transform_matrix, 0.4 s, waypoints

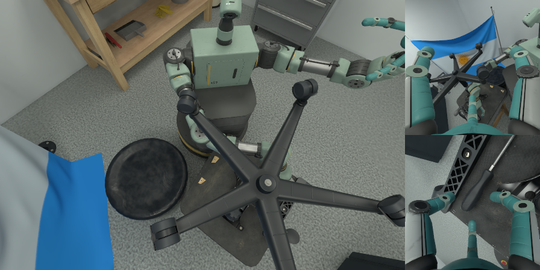R 593 189 634, 31 30 -90, -65 -62 -44, 74, tips 0 -45 146, 40 22 146, -39 22 146. L 371 319 1156, 8 -99 -7, -99 -9 7, 142, tips 0 82 147, 71 -41 147, -71 -41 147. Camera 708 -187 1468, -42 7 -90, 13 99 2
right matrix: 0.687 -0.655 0.315 0.593 -0.726 -0.618 0.302 0.189 -0.003 -0.436 -0.900 0.634; gripper: 0.074; thumb: 0.000 -0.045 0.146; index: 0.040 0.022 0.146; middle: -0.039 0.022 0.146
left matrix: 0.071 -0.994 0.081 0.371 -0.064 -0.086 -0.994 0.319 0.995 0.066 -0.070 1.156; gripper: 0.142; thumb: 0.000 0.082 0.147; index: 0.071 -0.041 0.147; middle: -0.071 -0.041 0.147

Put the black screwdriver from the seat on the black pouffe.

right matrix: 0.687 -0.650 0.323 0.596 -0.726 -0.618 0.301 0.194 0.004 -0.441 -0.897 0.604; gripper: 0.057; thumb: 0.000 -0.040 0.146; index: 0.034 0.020 0.146; middle: -0.034 0.020 0.146
left matrix: 0.071 -0.994 0.081 0.371 -0.065 -0.086 -0.994 0.320 0.995 0.065 -0.070 1.155
